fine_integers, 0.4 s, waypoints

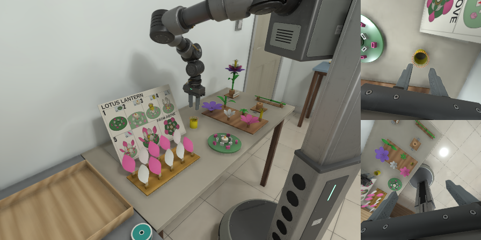R 341 -157 613, 0 0 -100, -20 -98 0, 110. L 434 319 131, 0 -1 -100, 91 42 0, 37. Base. Camera -531 703 623, 83 -26 -49, -30 -95 0
34128,-15713,61320,31230,-3132,45,11000,43446,31878,13069,16916,26460,-90,3703,0,0,0

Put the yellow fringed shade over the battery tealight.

34148,-15709,61314,31227,-3132,43,11000,43412,31787,10979,16892,26490,3,7897,-14,0,4
